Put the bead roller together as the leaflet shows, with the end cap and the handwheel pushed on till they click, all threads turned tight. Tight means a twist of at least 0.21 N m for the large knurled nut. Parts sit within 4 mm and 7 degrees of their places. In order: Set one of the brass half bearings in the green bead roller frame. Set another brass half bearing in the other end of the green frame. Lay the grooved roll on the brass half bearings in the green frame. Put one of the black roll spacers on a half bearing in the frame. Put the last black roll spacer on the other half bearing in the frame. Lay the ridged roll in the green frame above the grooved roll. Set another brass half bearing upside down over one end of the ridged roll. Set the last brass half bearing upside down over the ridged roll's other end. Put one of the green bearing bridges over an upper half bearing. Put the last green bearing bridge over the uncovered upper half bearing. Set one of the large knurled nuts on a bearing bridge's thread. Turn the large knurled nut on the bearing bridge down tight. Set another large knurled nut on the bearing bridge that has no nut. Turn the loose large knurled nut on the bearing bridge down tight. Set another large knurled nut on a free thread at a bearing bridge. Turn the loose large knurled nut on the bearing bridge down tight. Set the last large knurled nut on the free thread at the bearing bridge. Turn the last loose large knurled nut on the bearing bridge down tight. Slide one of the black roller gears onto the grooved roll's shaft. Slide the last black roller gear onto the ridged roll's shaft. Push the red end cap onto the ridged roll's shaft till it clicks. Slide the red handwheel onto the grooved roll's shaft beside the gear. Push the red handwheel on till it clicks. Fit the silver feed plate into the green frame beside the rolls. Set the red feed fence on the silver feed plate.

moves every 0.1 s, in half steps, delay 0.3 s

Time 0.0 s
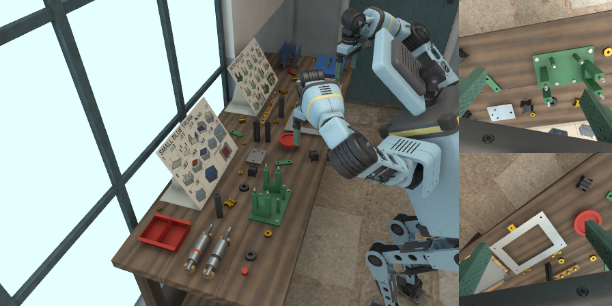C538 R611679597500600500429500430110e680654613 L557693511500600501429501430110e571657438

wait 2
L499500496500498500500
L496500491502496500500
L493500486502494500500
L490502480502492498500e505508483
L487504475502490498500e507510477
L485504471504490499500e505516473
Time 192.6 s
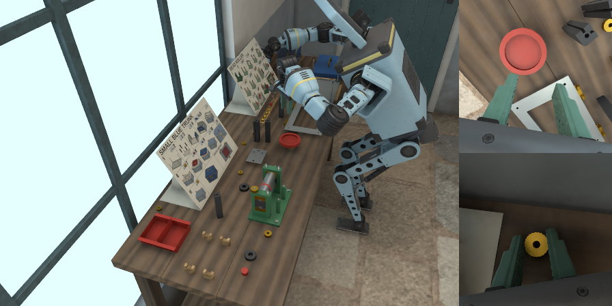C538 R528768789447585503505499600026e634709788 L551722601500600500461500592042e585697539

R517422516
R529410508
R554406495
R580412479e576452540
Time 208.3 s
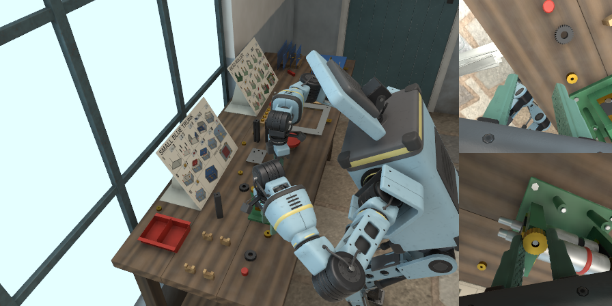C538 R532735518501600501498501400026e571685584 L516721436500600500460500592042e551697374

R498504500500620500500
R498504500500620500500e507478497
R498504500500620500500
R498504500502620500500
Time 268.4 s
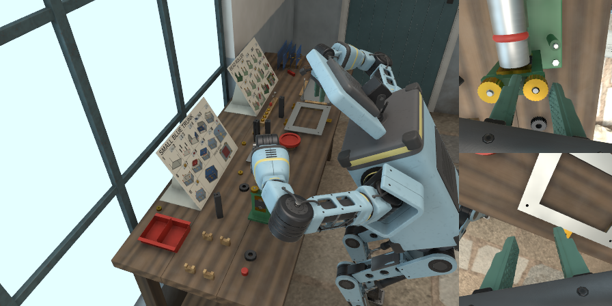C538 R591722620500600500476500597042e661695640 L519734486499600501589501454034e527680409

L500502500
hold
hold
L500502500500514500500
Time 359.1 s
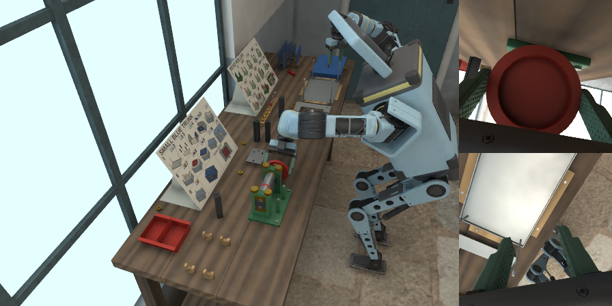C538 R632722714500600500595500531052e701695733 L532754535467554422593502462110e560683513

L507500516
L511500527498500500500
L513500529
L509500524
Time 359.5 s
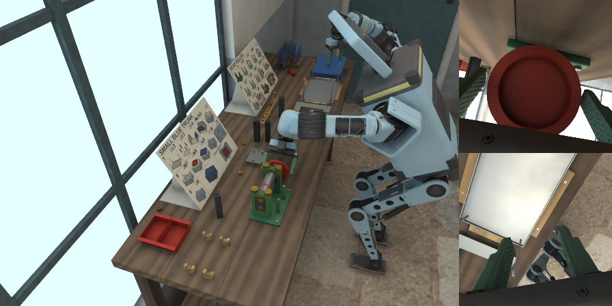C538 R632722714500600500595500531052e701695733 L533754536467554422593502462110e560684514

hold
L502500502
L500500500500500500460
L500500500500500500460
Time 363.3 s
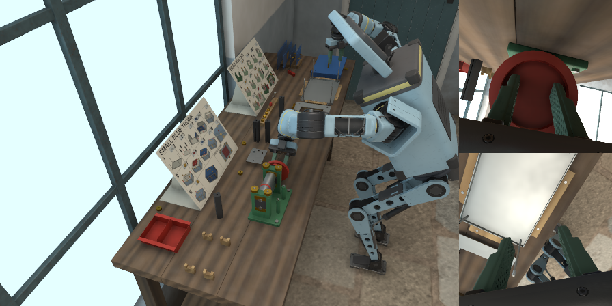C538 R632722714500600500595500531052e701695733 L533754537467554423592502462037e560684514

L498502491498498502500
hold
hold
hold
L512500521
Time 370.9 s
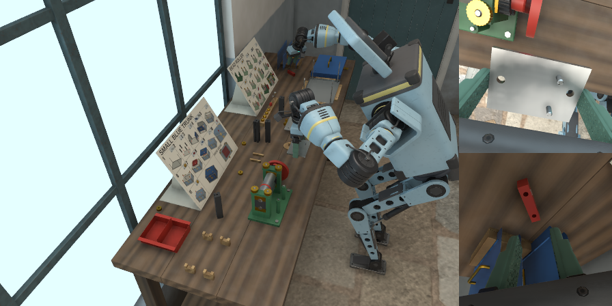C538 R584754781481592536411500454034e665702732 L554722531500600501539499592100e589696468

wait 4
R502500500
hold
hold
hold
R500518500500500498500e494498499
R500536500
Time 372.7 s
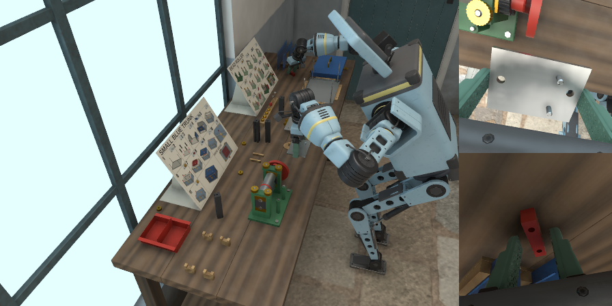C538 R584768781481592536412500452034e665706732 L554722531500600501539499592100e589696468

hold
hold
hold
hold
hold
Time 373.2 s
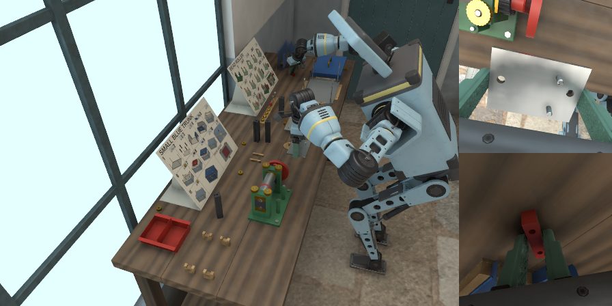C538 R584768781481591536412500452013e665706732 L554722531500600501539499592100e589696468

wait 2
R500472500 L512496533
R501438496 L525492568
R509408487 L537490601
R521394478 L542490618
R533392460 L546488627e436444583
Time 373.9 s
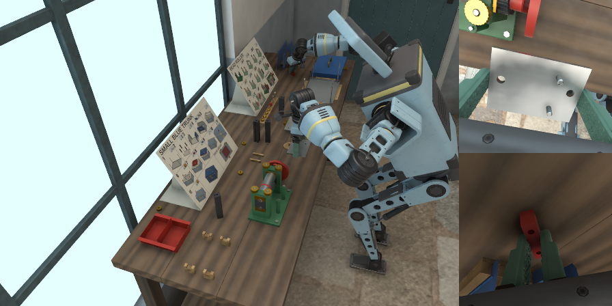C538 R584764781481591536412500452013e666704732 L556721536499600501539499592100e585694472

R544402442 L547488630e442438596
R555414427 L547488632e445440609
R563428419 L545488631e454444617
R569442412 L544488627e465450624
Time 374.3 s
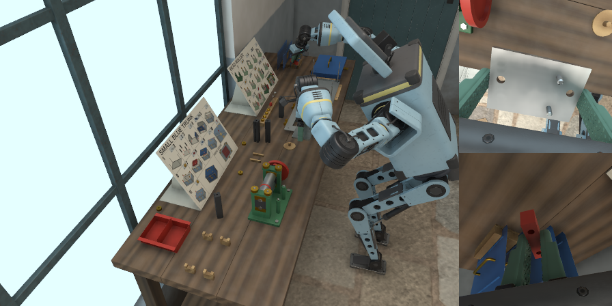C538 R588745776481591536412500452013e672698733 L563720558500600501539500592100e575686484

R571450408498498498500 L541490620e476458622
R572458406 L534492596502502500500e487470597
R573464402 L523492568e495482568
R575470399 L511494535e499490535
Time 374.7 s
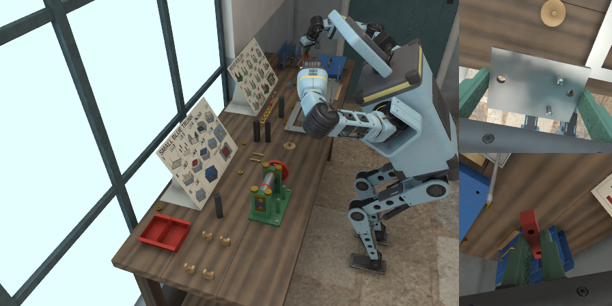C538 R601728759481591536412500452013e687695734 L574718586500600500539500592100e565673510

R575474399
R573484402
R569496410
R550512435
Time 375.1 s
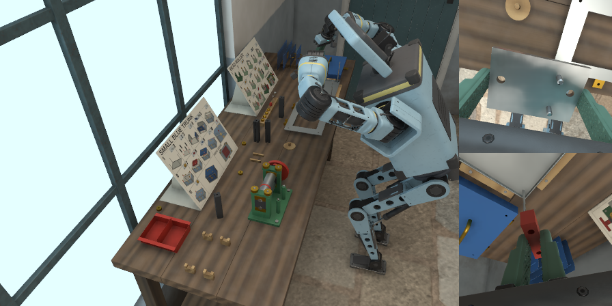C538 R616720738481591536412500452013e698695734 L579717601500600501540499592100e563669525

R530524461
R512520482
R504508493
L500498500
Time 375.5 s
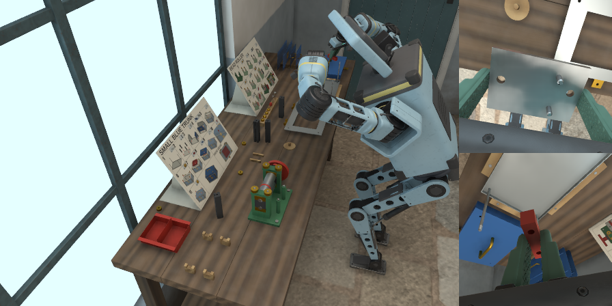C538 R630718720480591536412500452013e705697733 L579717601500600501540499592100e563669525

hold
hold
B500501499
B500504499
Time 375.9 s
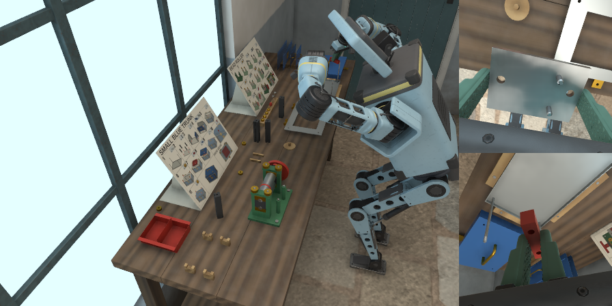C538 R632721718481592535412500452013e706698732 L579717601500600501540499592100e563669525

B500507500
B500511501
B500514500
B500516500
B500519500
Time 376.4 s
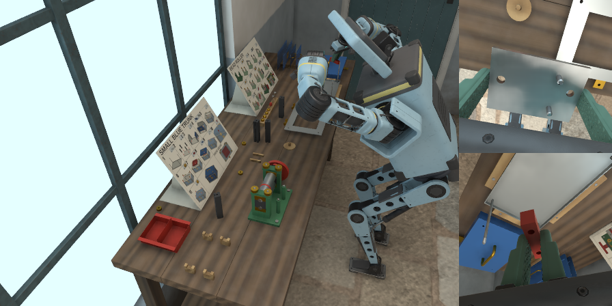C538 R631721715481592535412500452013e705698730 L578717599500600501540499592100e562669523

B500522500
B500524500
B501526500
B501529500
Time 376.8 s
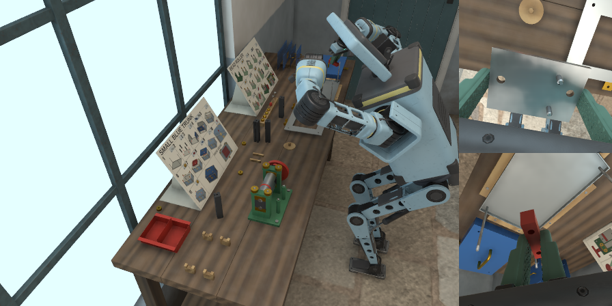C538 R627721708481592535412500452013e702698722 L575717592500600501540499592100e559669516

B500531500
B500533501
B500534501
B500535500
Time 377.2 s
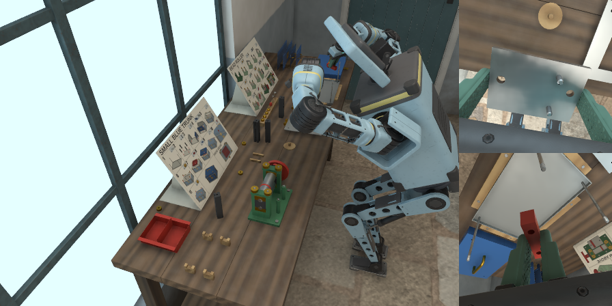C538 R622721697481592535412500452013e696698711 L570717581500600501540499592100e554669504

B500537500
B500538500
B501539500
B501539500
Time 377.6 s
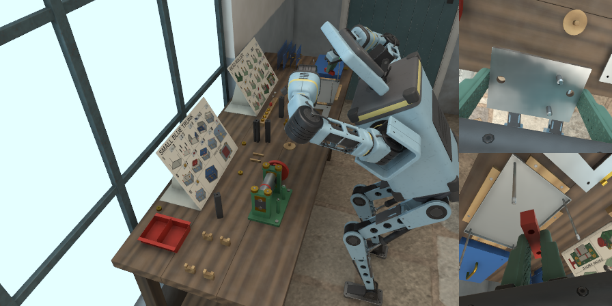C538 R616721683481592535412500452013e690698697 L564717566500600501540499592100e548669490

B500539500
B500539501
B500540501
B500539500
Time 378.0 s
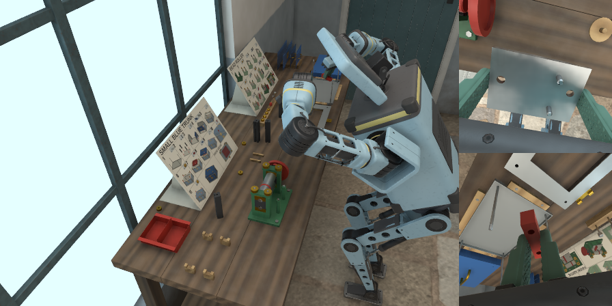C538 R609721667481592535412500452013e683698682 L557717551500600501540499592100e541669475

B500538500
B501538500
B501537500
B500535500
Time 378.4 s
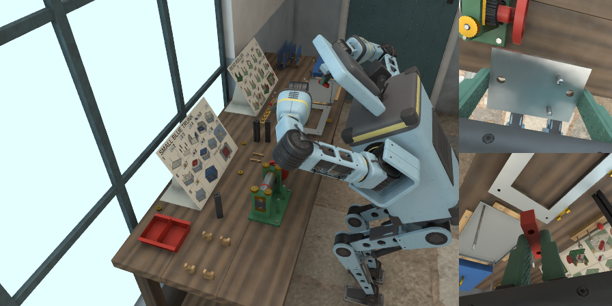C538 R603721653481592535412500452013e678698670 L551717537500600501540499592100e536669463

B500533500
B500532500
B500530500
B500528501
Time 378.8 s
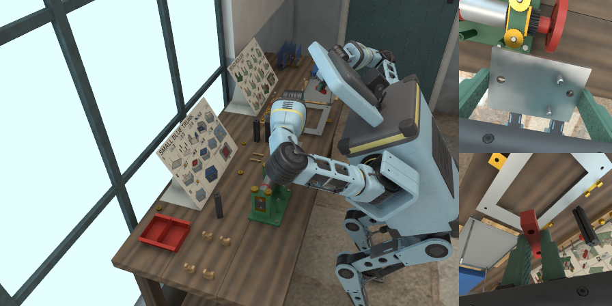C538 R596721639481592535413500452013e671698655 L544717522500600501540499592100e529669448

B500525501
B500523500
B500521500
B500518500
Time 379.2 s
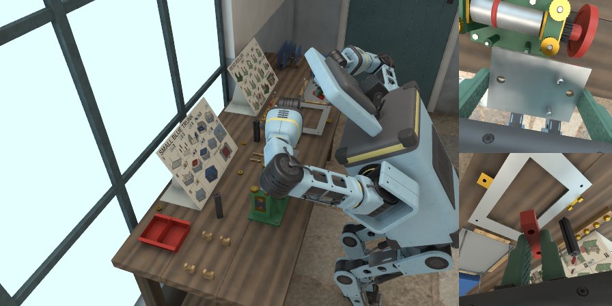C538 R591721626481592535413500451013e665698641 L539717509500600501540499592100e523669433

B501515500
B501512500
B500509500
B500506500
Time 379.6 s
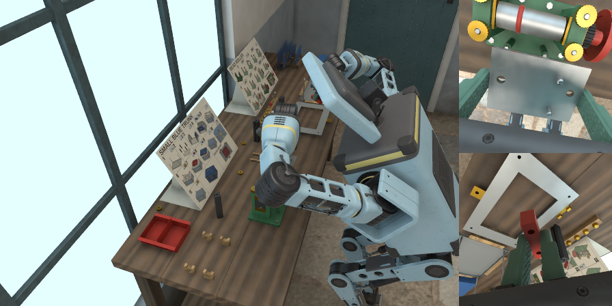C538 R588721619481592535413500451013e662698635 L536717502500600501540499592100e521669427

hold
hold
hold
hold
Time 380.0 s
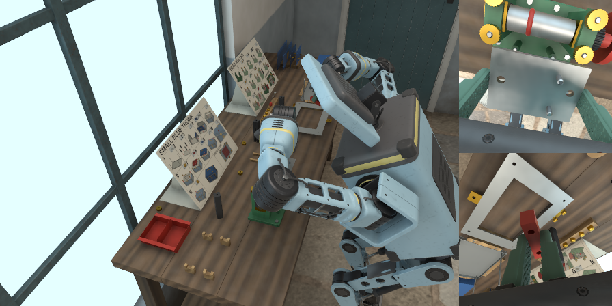C538 R586721616481592535413500451013e660698631 L534717499500600501540499592100e519669423

hold
hold
hold
L500502500
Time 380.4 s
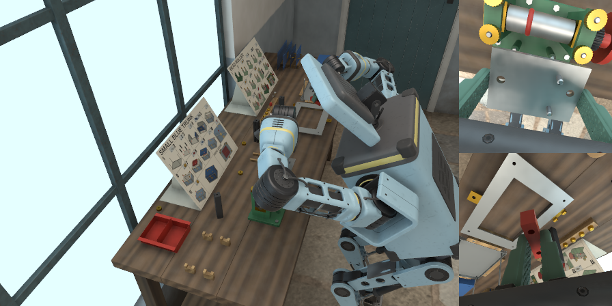C538 R586721616481592535413500451013e660698631 L534717500500600501540499592100e519669423

L501526496
L503554495
L503580495e486532497
L503592496e485536503
L501584496e485538503
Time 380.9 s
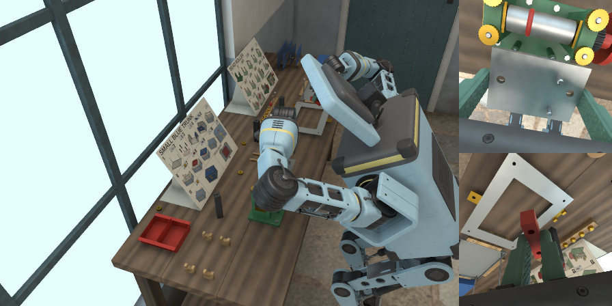C538 R586721616481592535413500451013e660698631 L534721499500600501540499592100e517672423

L500568498e487534504
L500552498e491526504
L502536500e495514505
L502520500
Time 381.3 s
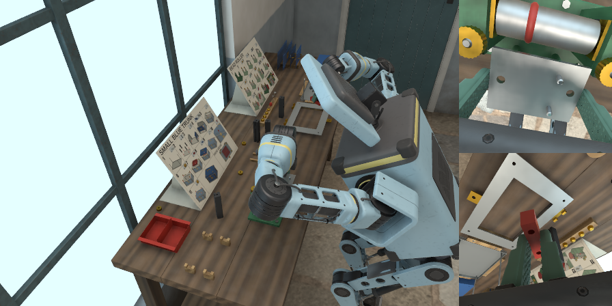C538 R586721616481592535413500451013e660698631 L535737499500600501539499592100e515678423

L500508500
hold
hold
hold
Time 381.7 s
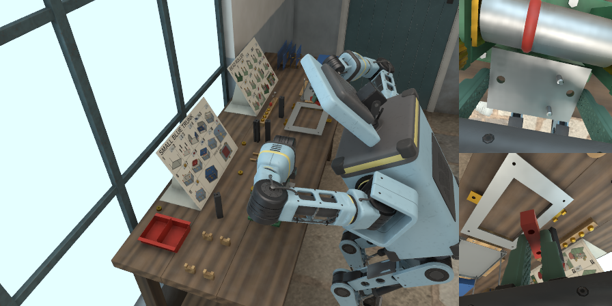C538 R586721616481592535413500451013e660698631 L535747499500600501539499592100e513682424

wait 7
L498498502498500500500
L497500504
L500504502
L500506500
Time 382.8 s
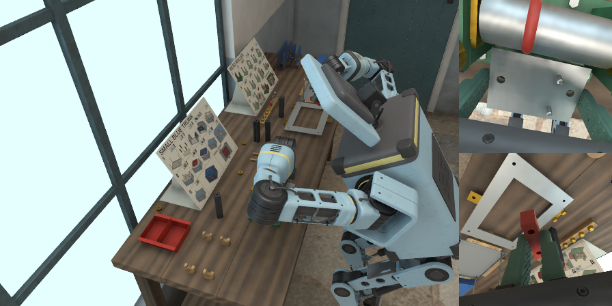C538 R586721616481592535413500451013e660698631 L534747499500600501539499592100e513682424

L500506498
L500506500
L500506500
L500504500
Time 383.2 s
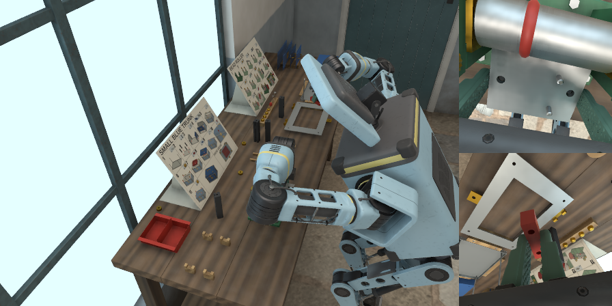C538 R586721616481592535413500451013e660698631 L534748499500600500539500592100e513683425

hold
hold
L500502500500500500510
hold
hold
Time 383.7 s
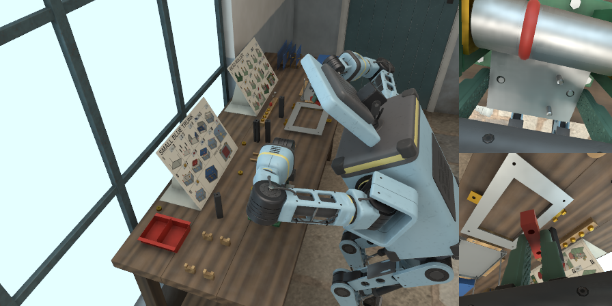C538 R586721616481592535413500451013e660698631 L534749499499600500539500592100e513683425

hold
hold
hold
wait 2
R493500484500498500500 L500484500
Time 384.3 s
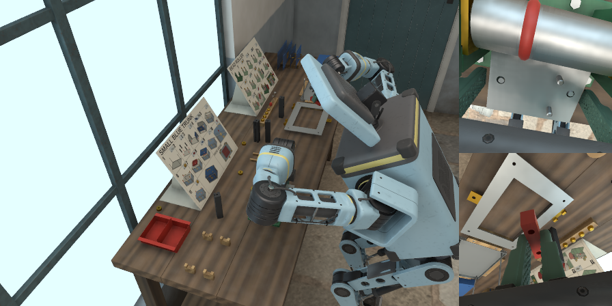C538 R586721616481592535413500451013e660698631 L534749499500600500539500592110e513684425

R482500458500496500500 L500454500
R468500426500492500500 L497422495e515460487
R456502402498488498500 L495398487e521450478
R449502388498486498500 L487398463e524460454
R448502384498482500500 L474422427e524486419
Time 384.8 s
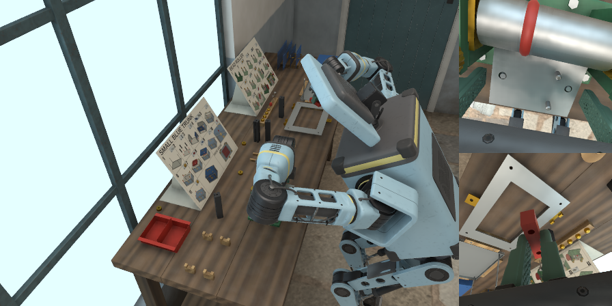C538 R584721610480591535414500450013e653694632 L534743499500600500540500592110e514679424

R449500380498480500500 L463454399e527510393
R449500380498478500500 L460480386e533526384
R446500381498478500500 L456494381e541536386
R446502383498476500500 L457498379
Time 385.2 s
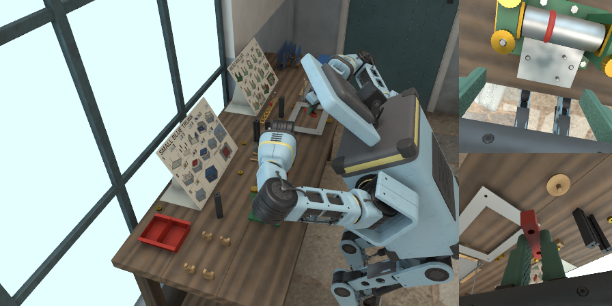C538 R573721586477592532420501440013e627682629 L530724488499600501539500592110e520675408

R446502381500476500500e390464427 L457498379
R446502381500476502500e398468416 L457500379
R448500382500476502500e407478414 L456498381498500500500
R448500384500476502500e415486407 L458498385
